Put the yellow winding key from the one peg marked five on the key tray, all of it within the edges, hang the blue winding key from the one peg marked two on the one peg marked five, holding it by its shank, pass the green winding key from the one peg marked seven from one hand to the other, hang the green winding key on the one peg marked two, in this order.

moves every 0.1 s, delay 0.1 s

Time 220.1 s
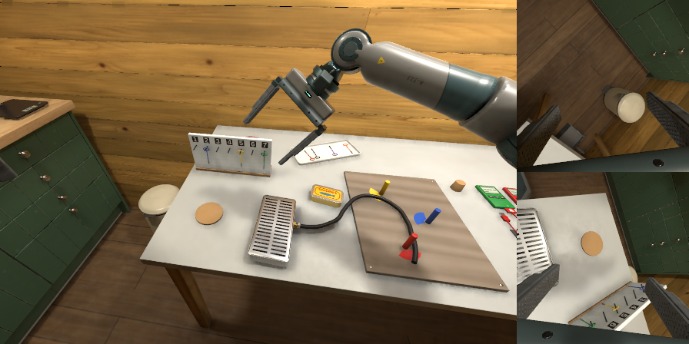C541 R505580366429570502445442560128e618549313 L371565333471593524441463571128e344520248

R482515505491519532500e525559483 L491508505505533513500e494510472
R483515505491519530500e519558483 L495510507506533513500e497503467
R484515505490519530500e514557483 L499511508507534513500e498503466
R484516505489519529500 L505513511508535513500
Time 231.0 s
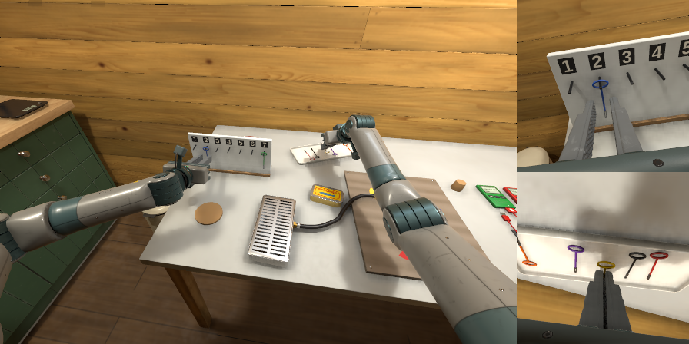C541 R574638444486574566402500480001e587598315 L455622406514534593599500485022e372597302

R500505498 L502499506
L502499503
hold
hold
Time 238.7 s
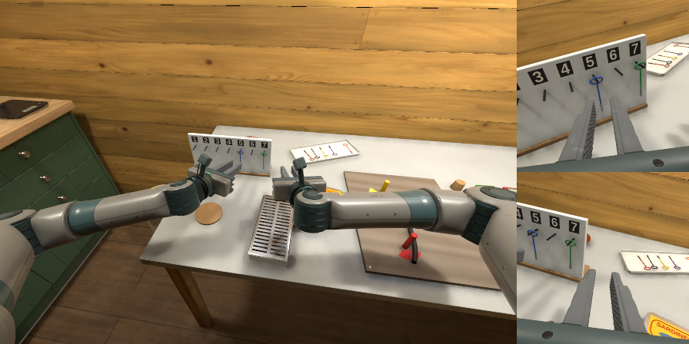C541 R524615382497537593600500503022e608587312 L483618391546532583586505450022e370593303

R472524523502509500500 L489488480503531501500
R478519518502507500500 L491490483502525501500
R482515515501506500500 L493491486502521501500
R485513513501505501500 L494492488502519501500
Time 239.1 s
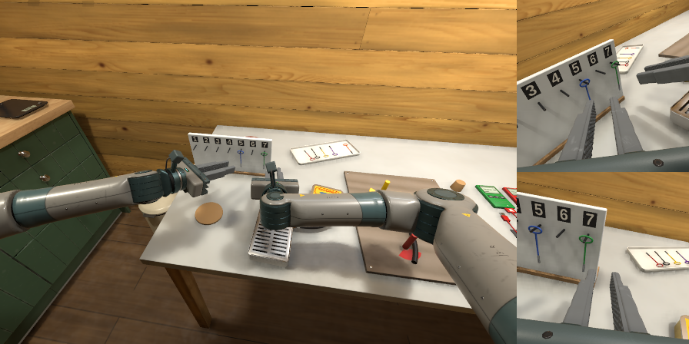C541 R515624390506535593600500493022e593592316 L480615385571531563564508423022e361576297

R487511512501504501500 L493492489502518501500
R490509511501503500500 L492493488502517501500
R491507510500503500500 L493493488502517501500
R493506511500503500500 L493494487502517502500e505465509
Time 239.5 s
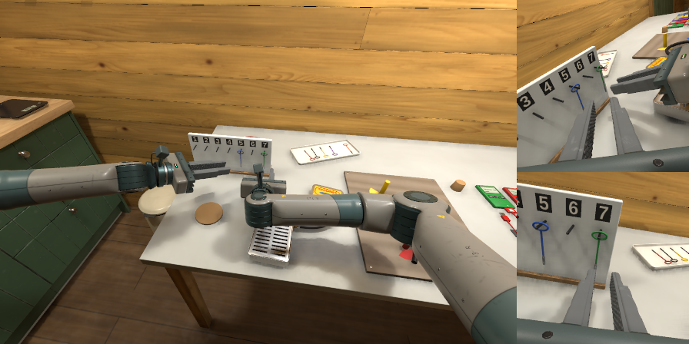C541 R510628394511534593599500488022e585595317 L477613381583530547546511412022e359561299

R494504512 L491493485502521502500e506470510
R498503515e492499502 L488492480502527503500e510472512
R499501514501501500500 L485491477502532504500
R501500511 L483491476503534504500
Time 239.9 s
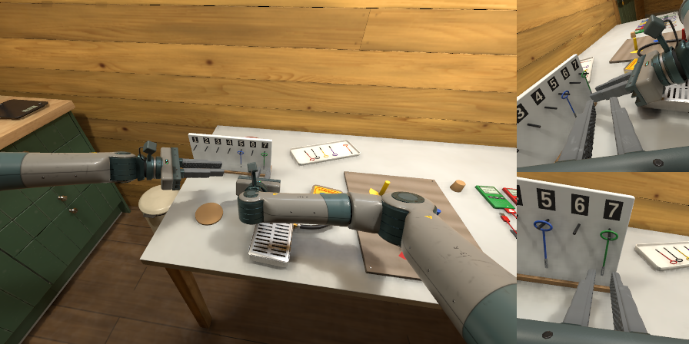C541 R508630399513535593599500486022e581595318 L473611376592530525522514403022e361551302

R501499507 L485491479503529503500
R502498503500500500478 L488494483502522502500e512499514
L494495489501513501500e508506510
L498497494500507501500
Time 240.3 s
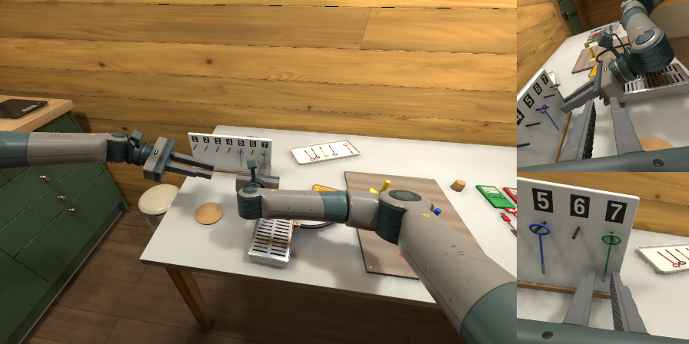C541 R508630402514534593599500485003e581595318 L468608369594533496490517402022e365549306

R501499499
hold
hold
hold
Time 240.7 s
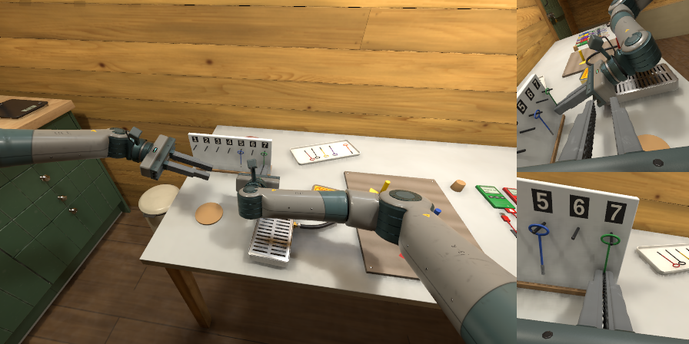C541 R509630402514534593599500485003e581595318 L468608368594533492486517403022e365549307

hold
hold
L502499499
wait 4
R500498498
R500497493
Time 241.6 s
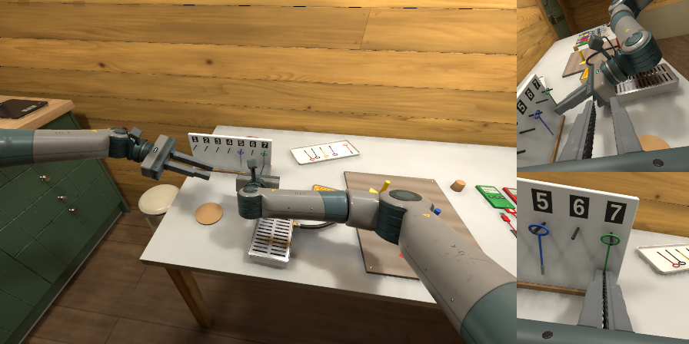C541 R509630402514534593599500485003e581595318 L468608368594533492486517403022e365549307

R498497486
R497498480500499500500
R495498477500497500500
R493497478501491499500
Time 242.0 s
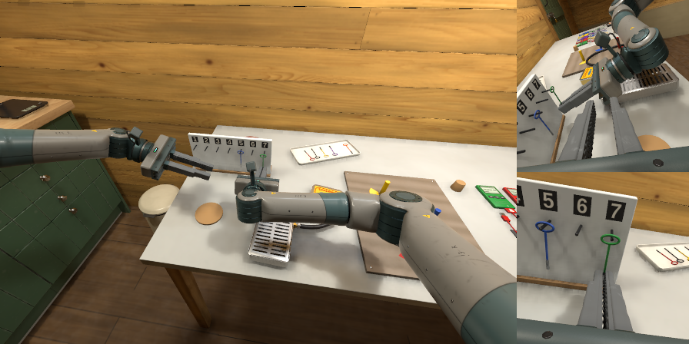C541 R507630396513534593599500486003e582596317 L468608368594533492486517403022e365550307

R489496481502484499500
R484495483502476498500
R481494485502471498500
R479493485502468497500
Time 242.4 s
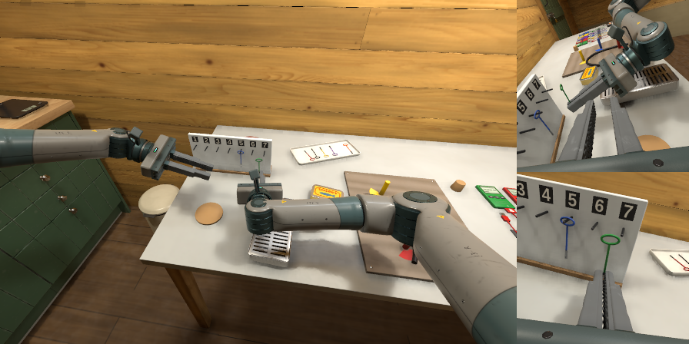C541 R502628391491532594599498510003e591593316 L468608368594533492486517403022e365550307

R479493484502467497500
R479493483502466497500
R479493482502466497500
R480493481502466497500
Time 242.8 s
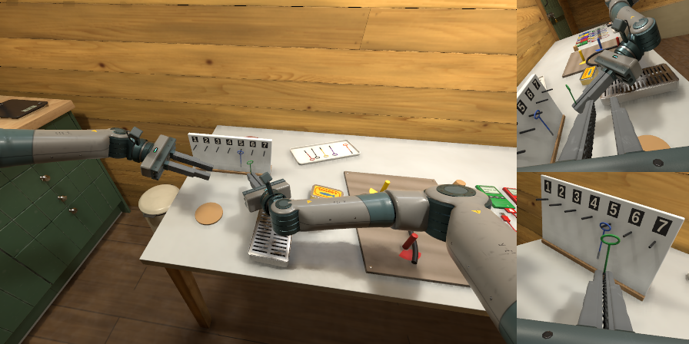C541 R495626386457531585588493546003e605585314 L468608369594533492486517403022e365550307

R481493481503466497500
R481494480503466497500
R482494480502466497500
R482494479502466497500
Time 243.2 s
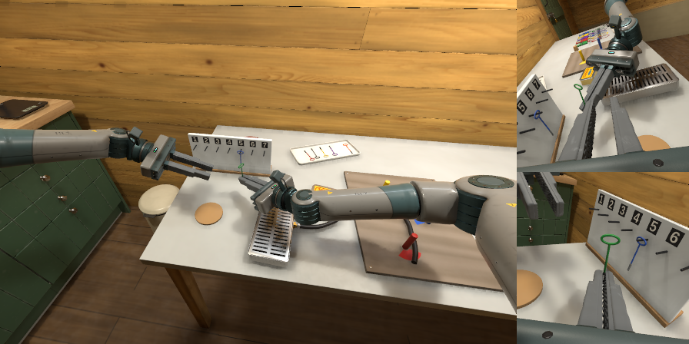C541 R488624379429530564563488576003e613578313 L468608369594533492486517403022e365550307

R483494479502467497500
R485494479502467497500
R487494480502469497500
R490495484502475498500
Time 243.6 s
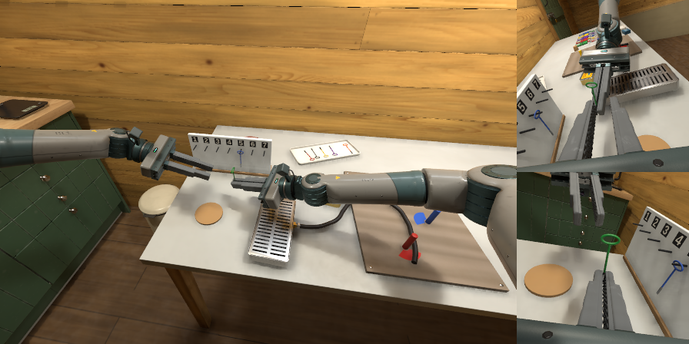C541 R482623373411532533530484594003e613572314 L468608368594533492486517403022e365550307

R493496488501483498500
R497498492501491499500
R499497496
hold
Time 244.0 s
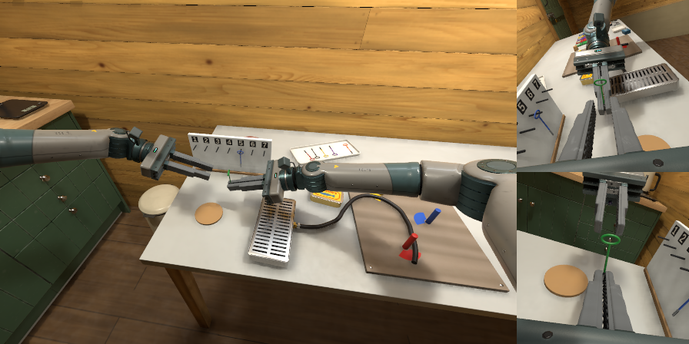C541 R480622369408533520514483597003e611571315 L468608368594533492486517403022e365550307

hold
hold
L505501498
L511503498501500501500
L520506497
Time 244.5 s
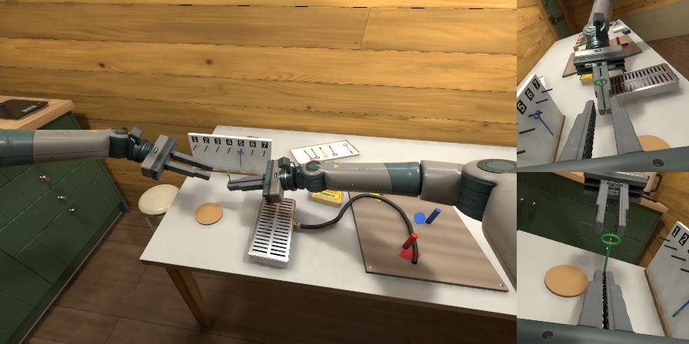C541 R480622370408533520514483597003e611571315 L469608368594534492486517403022e365550307

L527508496501501502500
L529510496
L527509496
L522507497500500501500
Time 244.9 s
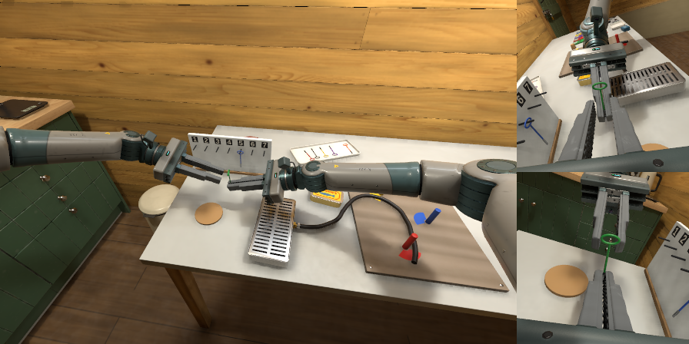C541 R480622370408533520515483597003e611571315 L478612368593535492484518403022e369551311

L516505497e510501510
L510503497
L506501498
hold
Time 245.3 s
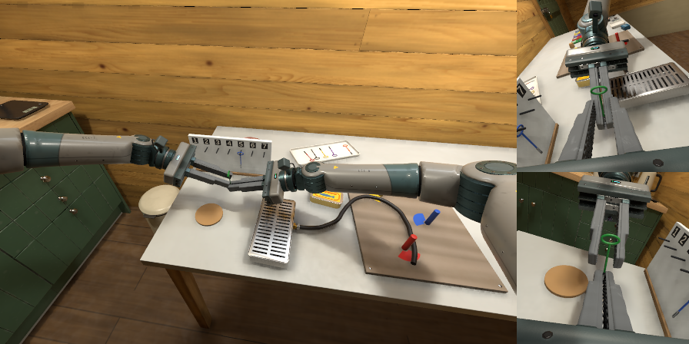C541 R480623370408533520514483597003e611573315 L482615367593536492484517403022e371553313

hold
L501499499501500500478
hold
hold
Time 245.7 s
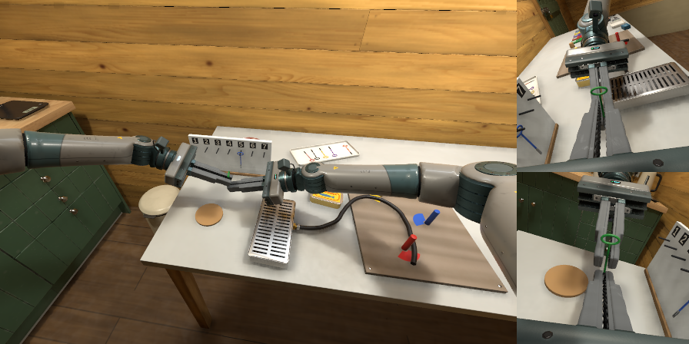C541 R480623369408533520514482597003e611573315 L482615367593536492485518403002e371553313

hold
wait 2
R501499499500500500527
hold
L500499500500499500500
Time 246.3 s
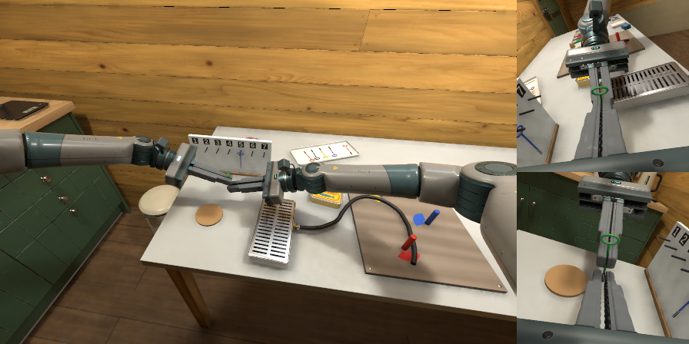C541 R480623370408533520514482597030e611572315 L482615367593536492485518403001e371553313

R502498498 L499499501500497500500
R511495496 L497500506499491499500
R523491493 L494500511498484499500
R532489490 L490502516498476498500
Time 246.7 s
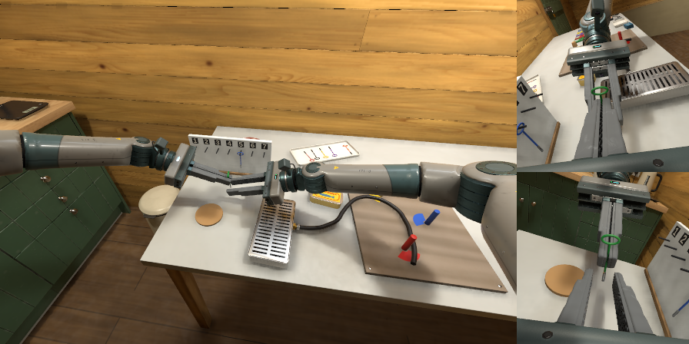C541 R482623369408533520514482597030e614571313 L481615368594535497491517402001e369554311

R537488487 L486502520497471498500
R539489485 L484504521497468497500
R540489484 L482503523497467497500
R539490484 L482504521497468497500
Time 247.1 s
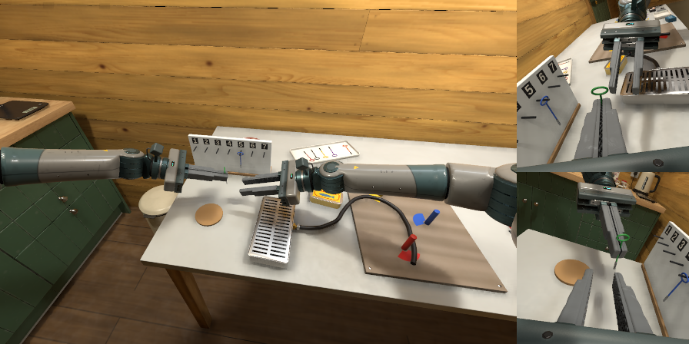C541 R494619365408533520515482597030e625568307 L477617376590533527524514404001e360559301

R536491485 L482504520496469498500
R530492487 L482505519496470498500
R522494491 L480505520497469498500
R513496493 L478505521497467497500
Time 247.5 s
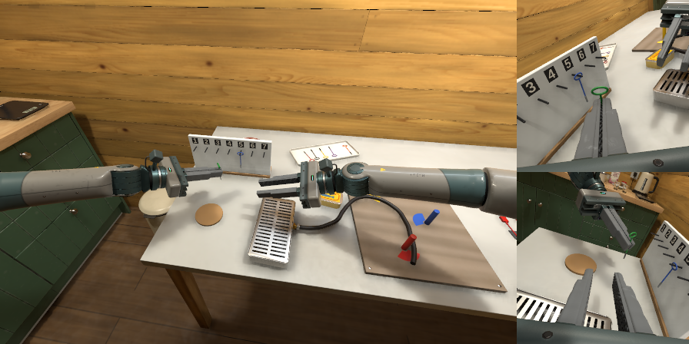C541 R506616361408533520515482597030e634566300 L471618383576533557557509418001e356570294

R507498497 L476504521497466497500
L476503521497466497500
L477503520497466497500
L478503518498468497500
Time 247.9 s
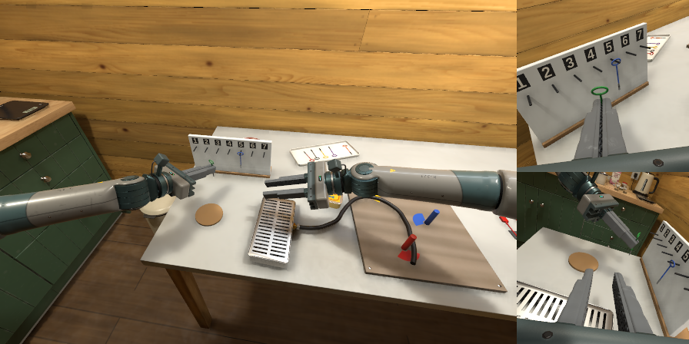C541 R508616360408533520514482597030e636566299 L462621391549534580584504446001e359582293

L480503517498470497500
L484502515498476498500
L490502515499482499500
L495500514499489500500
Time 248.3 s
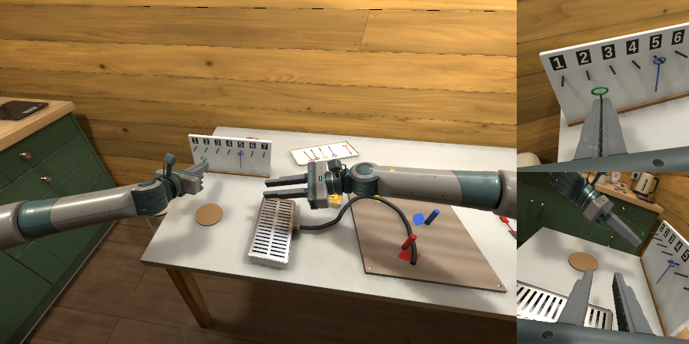C541 R508616360408533520514482597030e636566299 L455622396522536591597499476001e365589299

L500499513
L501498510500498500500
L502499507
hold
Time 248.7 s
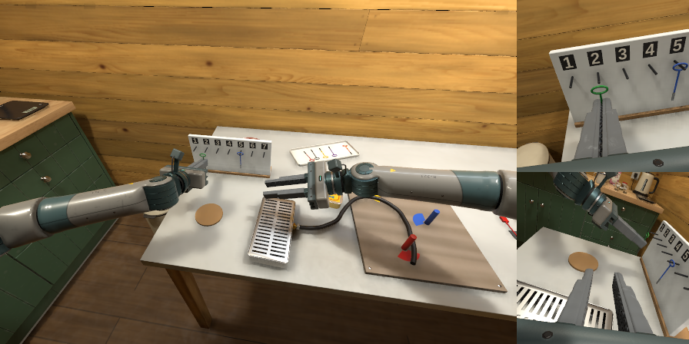C541 R508616360408533520514482597030e636566299 L455622401516537592599499483001e368590301

hold
hold
hold
L500500500
L501502502
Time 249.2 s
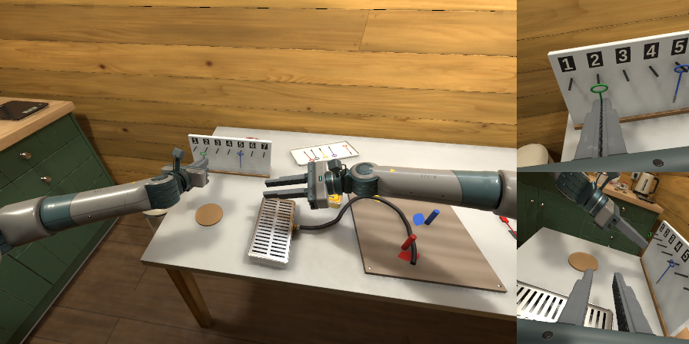C541 R508616360408533520514482597030e636566299 L455622402516536592599499483001e368591302

L501503503
L502502504
L502500505
L502499506
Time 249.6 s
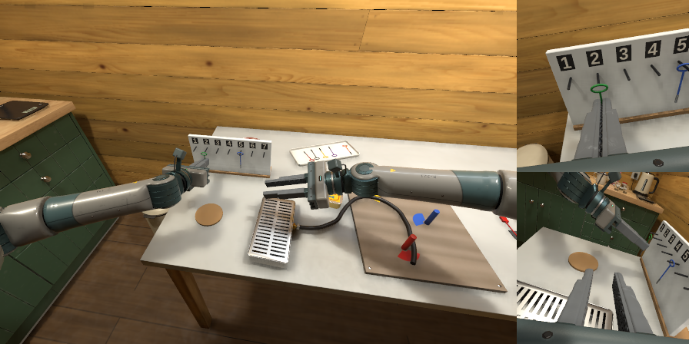C541 R508616360408533520514482597030e636566299 L455624403516536592599499483001e369591302

L501498506
L501498506
L501498506
L501499506
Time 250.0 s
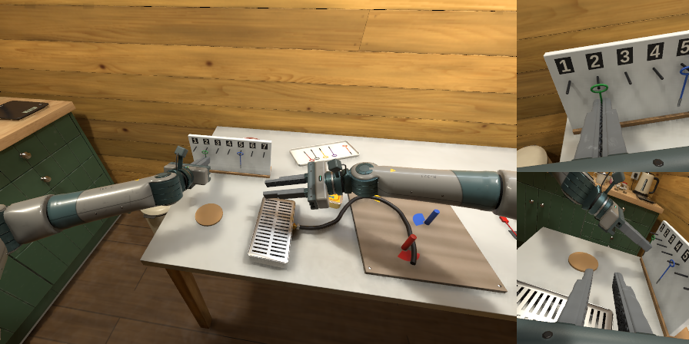C541 R508616360408533520514482597030e636566299 L455623405516536592599499483001e370591303

L501499506
L501499506
L502499506
L502500504
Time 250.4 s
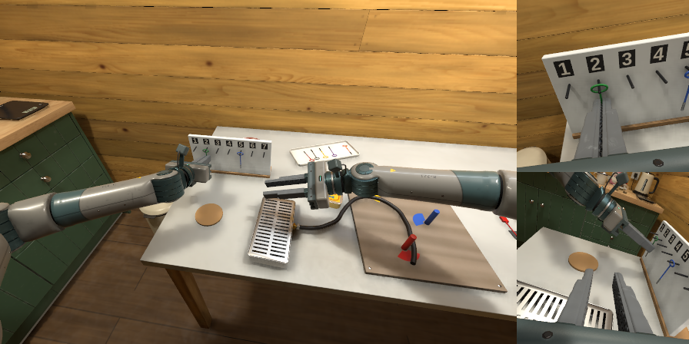C541 R508616360408533520514482597030e636566299 L456624408516536592599499483001e371591305

L501500502
hold
hold
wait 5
L499499499500500500521
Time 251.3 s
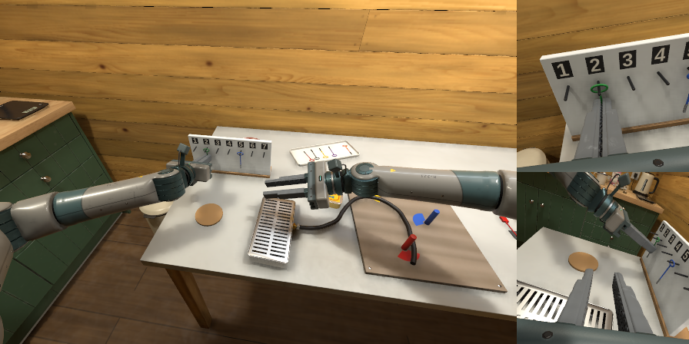C541 R508616360408533520514482597030e636566299 L456624409516536592599499483001e372591305

hold
hold
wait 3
L500498496
L499497488
